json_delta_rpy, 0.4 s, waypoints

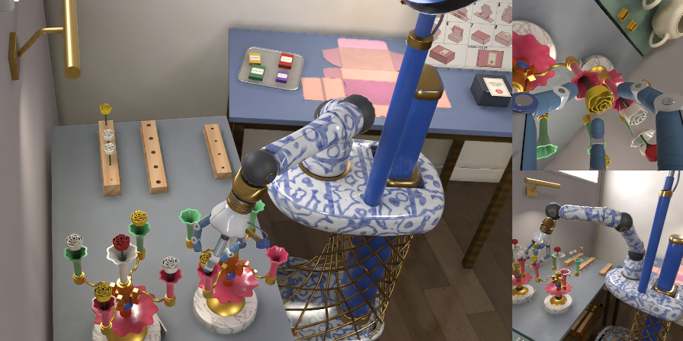R 408 524 332, 35 17 -92, 87 30 39, 53, tips 0 -34 146, 30 17 147, -30 17 146. Base. Camera 465 1489 1489, -10 -73 -68, -99 5 10

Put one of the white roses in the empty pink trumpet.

{"arm": {"position": {"x": -8.0, "y": -16.4, "z": 55.5}, "rotation": {"roll": -0.2, "pitch": 0.2, "yaw": 0.1}, "grip": 0.35, "thumb": {"thumb_x": 0.0, "thumb_y": 1.0, "thumb_z": 0.0}, "index": {"index_x": -1.5, "index_y": -0.5, "index_z": 0.0}, "middle": {"middle_x": 1.0, "middle_y": -1.0, "middle_z": 0.0}}}
